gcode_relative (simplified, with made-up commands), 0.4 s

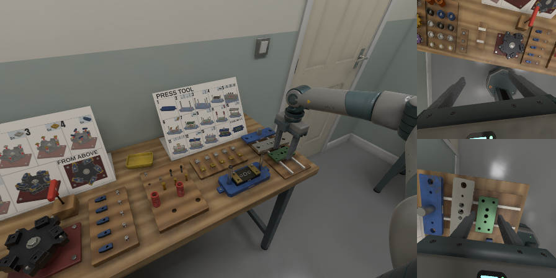R 594 -587 865, 0 0 -100, -100 -7 0, 66. L 391 401 1126, 0 0 -100, 41 -91 0, 128. Base. Camera 134 -35 1421, 73 -31 -61, -39 -92 0

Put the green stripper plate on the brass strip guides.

T1 G91 G1 X0.2 Y-0.2 Z-7.2
